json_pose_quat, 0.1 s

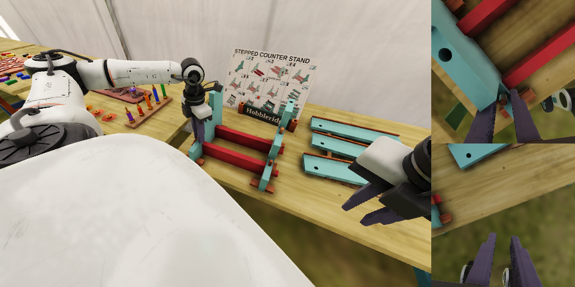R 415 -21 214, 21 -1 -98, -7 -100 0, 23. L 351 461 94, 1 1 -100, -6 -100 -1, 23. Base. Head 52 46. Camera 120 63 528, 43 55 -72, 78 -62 0
{"right": {"position": [0.415, -0.021, 0.214], "rotation": [0.003, 0.994, -0.033, 0.108], "gripper": 0.023}, "left": {"position": [0.351, 0.461, 0.094], "rotation": [0.004, -0.999, 0.031, -0.005], "gripper": 0.023}, "base": [0.000, 0.000, 0.000], "head": [0.900, 0.801]}

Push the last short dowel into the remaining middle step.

{"left": {"position": [0.351, 0.460, 0.112]}, "head": [0.897, 0.801]}
